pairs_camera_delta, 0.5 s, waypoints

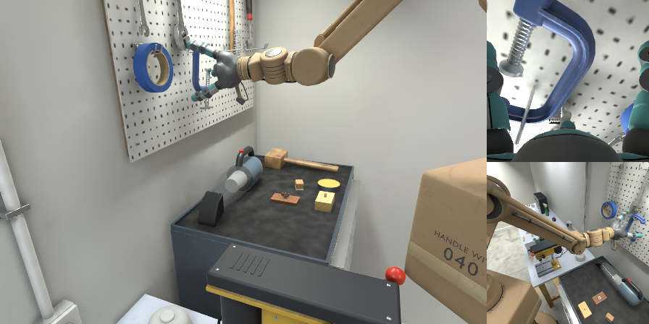R -115 -256 871, -91 -5 41, -41 23 -88, 133, tips 0 -81 120, 68 39 119, -69 40 120. Camera 496, -2 -94 -35

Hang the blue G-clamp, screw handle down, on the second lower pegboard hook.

position x=+56 y=+7 z=-24 thumb thumb_x=+0 thumb_y=+0 thumb_z=+0 index index_x=+0 index_y=+0 index_z=+0 middle middle_x=+0 middle_y=+0 middle_z=+0
